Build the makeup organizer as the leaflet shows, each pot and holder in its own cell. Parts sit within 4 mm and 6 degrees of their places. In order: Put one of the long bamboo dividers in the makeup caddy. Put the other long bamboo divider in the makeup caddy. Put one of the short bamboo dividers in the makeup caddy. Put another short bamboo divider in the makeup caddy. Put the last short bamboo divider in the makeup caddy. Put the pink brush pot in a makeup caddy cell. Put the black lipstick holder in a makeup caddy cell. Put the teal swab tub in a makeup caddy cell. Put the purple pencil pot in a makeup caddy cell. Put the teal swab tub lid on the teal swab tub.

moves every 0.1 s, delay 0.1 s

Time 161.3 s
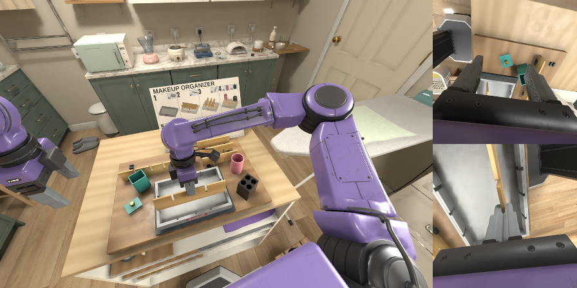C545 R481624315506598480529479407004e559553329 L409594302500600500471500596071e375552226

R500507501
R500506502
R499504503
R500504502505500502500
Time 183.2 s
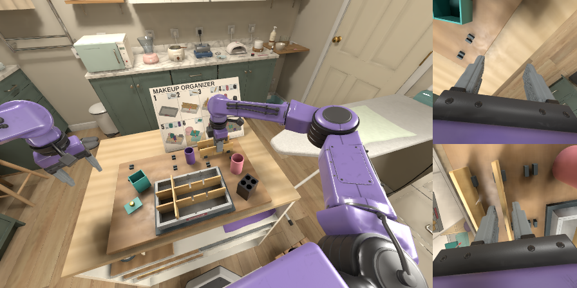C545 R503635375500600500530500405010e573568330 L397612323500600500428500430066e387539242

hold
R500495500e501502500
R500488500
R500475499
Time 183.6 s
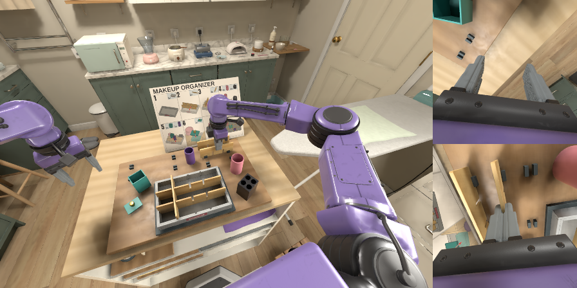C545 R503634375500600500530500404004e573568330 L397612323500600500428500430066e387539242

R500460499
R497447494
R494440487499501500500e499474494
R489444475499511500500
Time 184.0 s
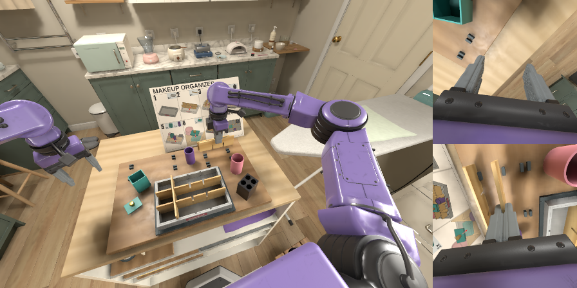C545 R503621374500600501530501404004e574564329 L397611323500600500428500430066e387539242

R483456461499529500500
R478473448499546500500
R474490440499557500500e494468488
R472502436499561500500e491470488
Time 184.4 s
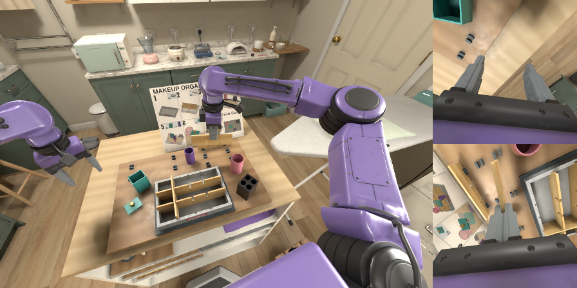C545 R497608362500600501498501400004e573554326 L397612323500600500428500430066e387539242

R472508435499562500500e486471488
R472510435499562500500e481468486
R473511435499562500500e476466484
R474513438499557500500e473468483
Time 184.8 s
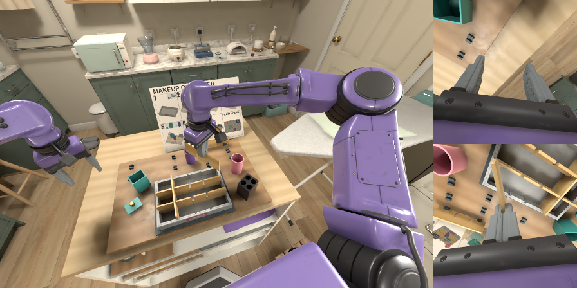C545 R488610341500600501435501424004e570543322 L397612323500600500428500430066e387539242

R476515442499548500500e471472484
R481517454499534500500
R487518468499520501500
R493515483
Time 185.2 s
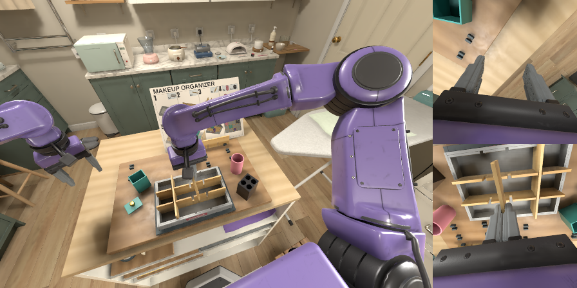C545 R480615324501600500406501466004e561534317 L397612323500600500428500430066e387539242

R497510492
hold
hold
hold
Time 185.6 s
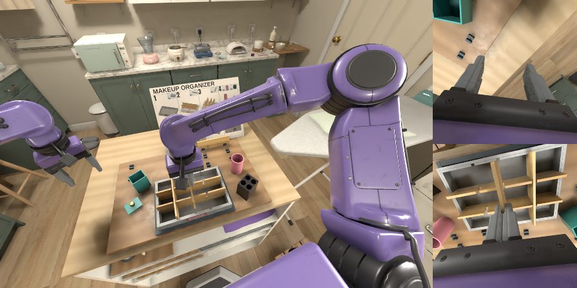C545 R479618320500600500404500470004e558533317 L397612323500600500428500430066e387539242

hold
R500502500
R500504500
R500507500
R499510500
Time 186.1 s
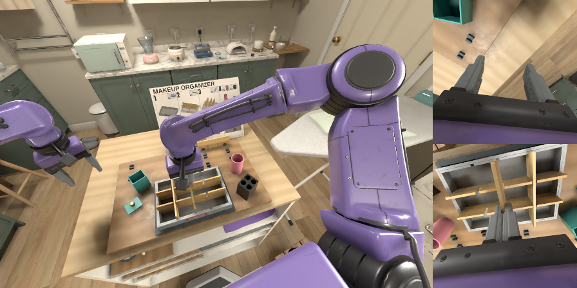C545 R479619320500600500404500470004e558533317 L397612323500600500428500430066e387539242

R500514499
R500518500
R500519500e495508506
R500520500e494509507
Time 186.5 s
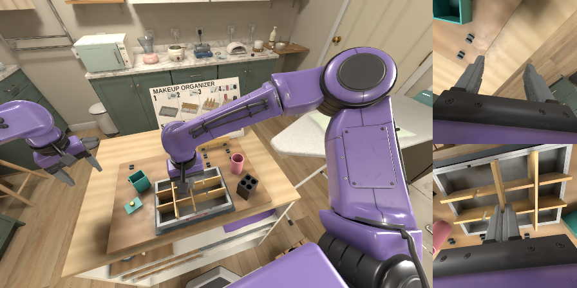C545 R479623320500600500404500470004e556534318 L397612323500600500428500430066e387539242

R500523500e493510507
R500525500e492510506
R500522500e493509506
R500516500e495507504
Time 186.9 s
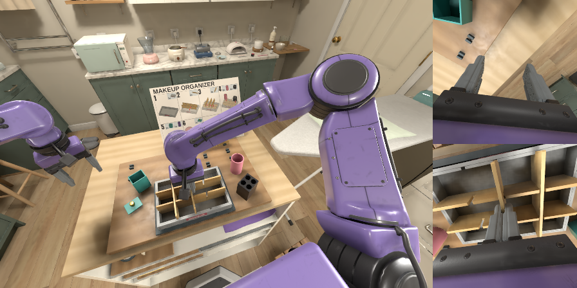C545 R479631320500600500404500470004e554537320 L397612323500600500428500430066e387539242

R500509500e497504503
Re498502501
hold
hold
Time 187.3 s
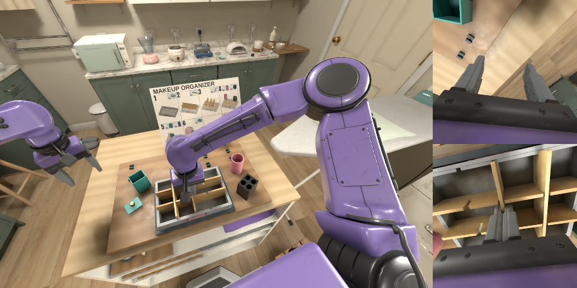C545 R479634320500600500404500470004e553539321 L397612323500600500428500430066e387539242

R500501500500500500518
R500499500
R500492500
R500482501
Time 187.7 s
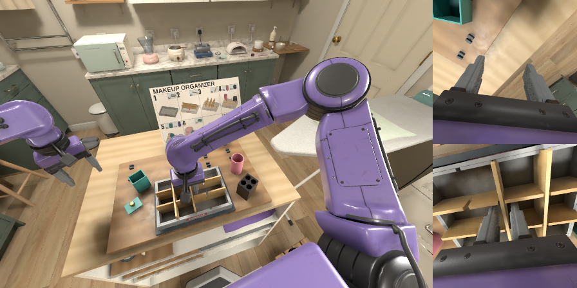C545 R479634320500600500404500470022e553539321 L397612323500600500428500430066e387539242

R501468503e511490493
R503458510500502500500e515488491
R507458525500511500500e517489491
R511466541500522499503e515491493
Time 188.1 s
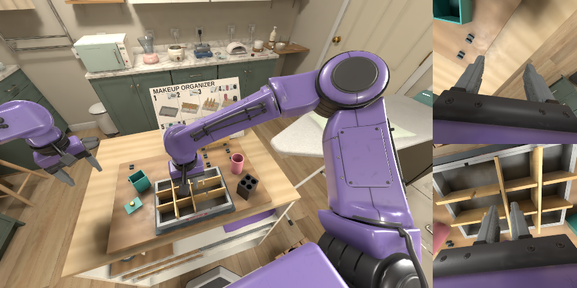C545 R479624322500600500404500472022e556536319 L397612323500600500428500430066e387539242

R515480554500534499500e511496496
R517492562500541500500
R518500565500546500500
R518504566500547500500e495503503
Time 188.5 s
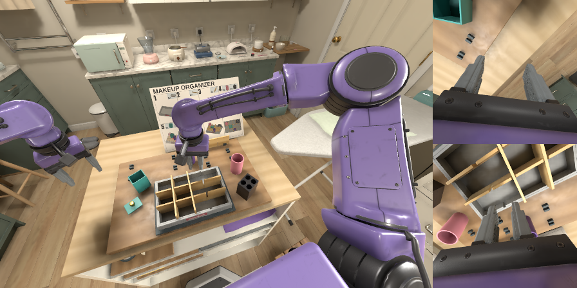C545 R484617339500600500400500508025e560534317 L397612323500600500428500430066e387539242

R518505566500548500500e491506505
R518506566501548500503e488509508
R517507566501548500500e485511509
R517507565501547500500e482514510
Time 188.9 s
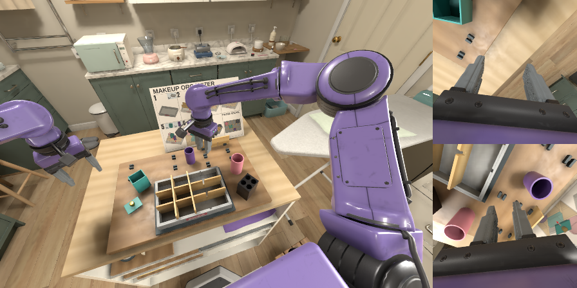C545 R489618358500600499415500552028e558536319 L397611323500600500428500430066e387539242

R516507561501545500500e480517511
R515505556501540500500e481518511
R512504544501532500500
R509503531501523500500
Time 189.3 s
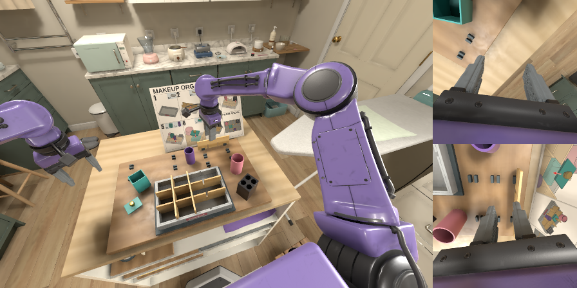C545 R495620380500600499456500590028e552541322 L397612323500600500428500430066e387539242

R505502517
R502501508501506500500
hold
hold
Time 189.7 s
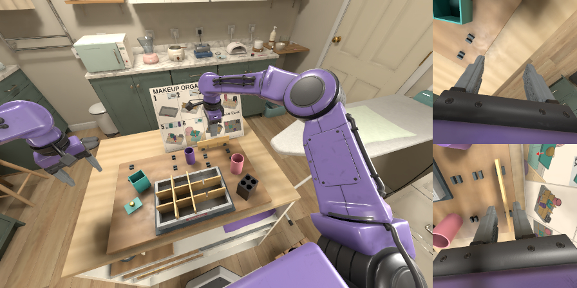C545 R497621386500600500470500595028e549544324 L397612323500600500428500430066e387539242

hold
R500507500
R500515499
R500527499
R500534499
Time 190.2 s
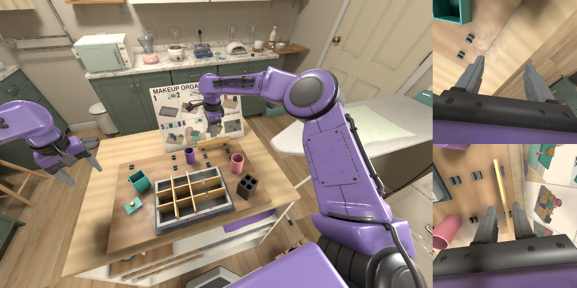C545 R497623386500600500471499596028e549545324 L397612323500600500428500430066e387539242

R499533499
R499526499
R500516499e500509505
R500507499500500500472
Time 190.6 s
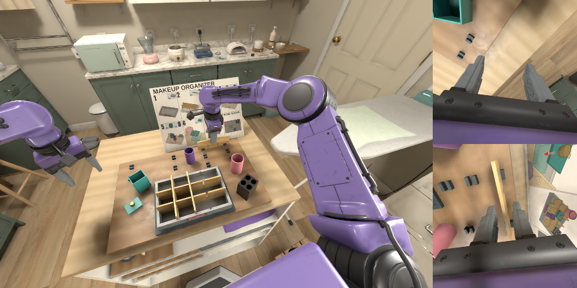C545 R496633386500600500471500596028e547548326 L397612323500600500428500430066e387539242

hold
hold
R500500500
R500499500
R500492500
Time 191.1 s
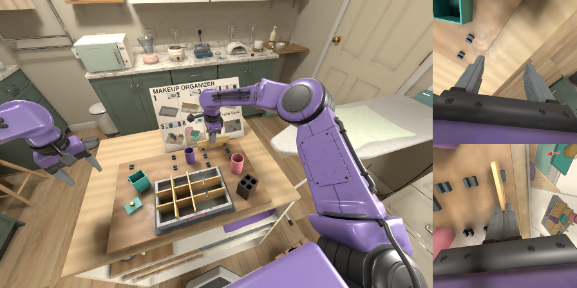C545 R496635386500600500471500596004e548549326 L397612323500600500428500430066e387539242

R500483500
R500467499
R500454496
R499445486500496500500
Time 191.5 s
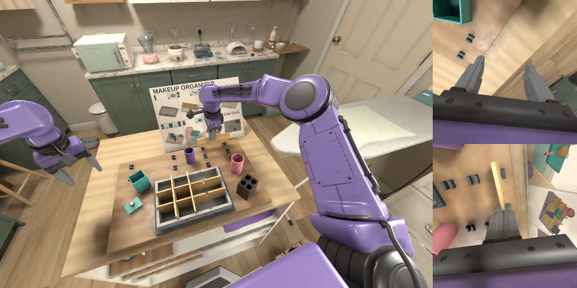C545 R496629386500600500471500596004e548547325 L397612323500600500428500430066e387539242

R498445473500489499500e515469482
R496457457500474499500e524470482
R495471444499459499500e531476484
R495487436499447499500e533482486
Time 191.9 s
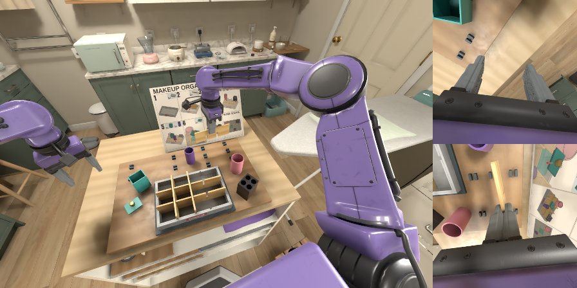C545 R496613377500600501456499590004e553538320 L397612323500600500428500430066e387539242

R495497432499443500500e533489489
R494503430499441500500e530495492
R494505429499441500500e527499495
R493505429499441500500e523502498
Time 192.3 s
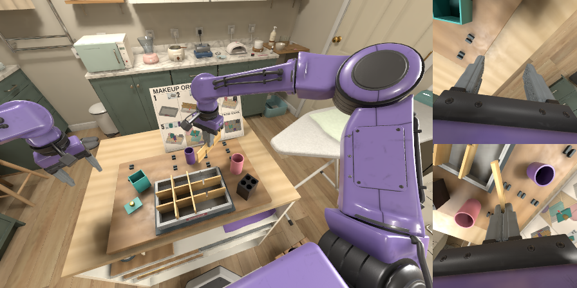C545 R494611355500600501411500546004e563533316 L397612323500600500428500430066e387539242

R494506430499442500500e518504500
R495508435499450500500e512505501
R495512442500459500500e506505502
R496514457500474500500e501504503
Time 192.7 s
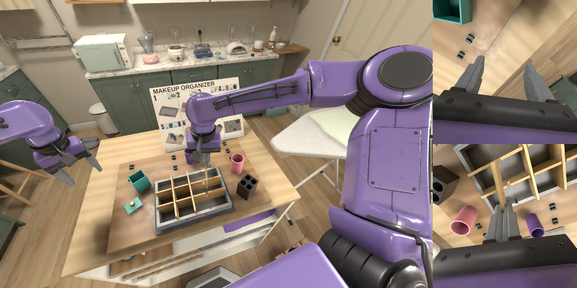C545 R492613333500600500401500487004e570533315 L397612323500600500428500430066e387539242

R498515473
R499511487
R500507495499499500500
hold
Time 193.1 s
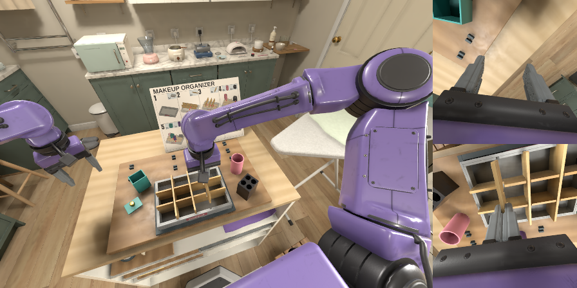C545 R491617324500600501404500471004e570534316 L397612323500600500428500430066e387539242

hold
hold
R500502499
R500504500
R500507500
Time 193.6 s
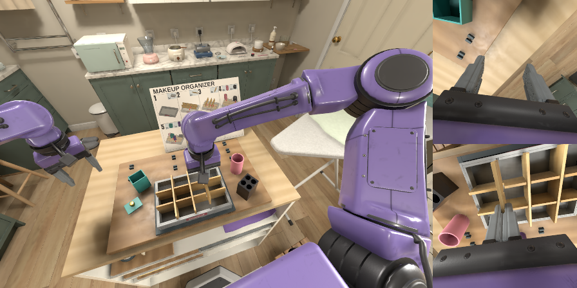C545 R491618324500600500404500471004e570534316 L397612323500600500428500430066e387539242

R500510500
R500514499
R500518500
R500520500
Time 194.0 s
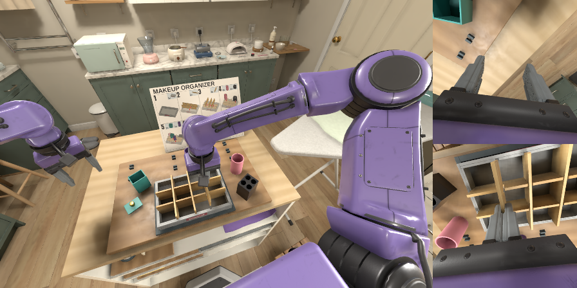C545 R491622324500600500404500471004e569535317 L397612323500600500428500430066e387539242

R500521500e495509507
R500522500e495510508
R500524500e494511509
R500521500
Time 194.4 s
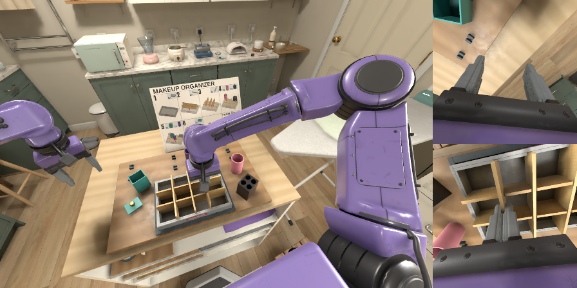C545 R491629324500600500404500471004e567538319 L397612323500600500428500430066e387539242

R500517501
R500510500
hold
hold
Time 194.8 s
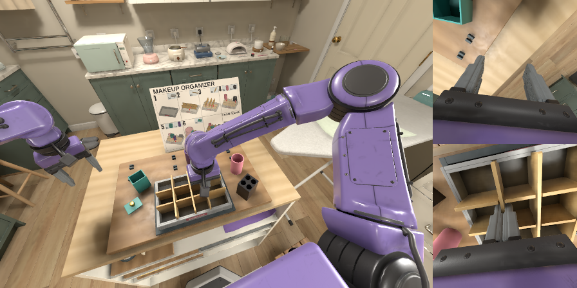C545 R491634324500600500404500471004e565540321 L397612323500600500428500430066e387539242

hold
R500501500500500500518
R500499500
R500493500
R500484500
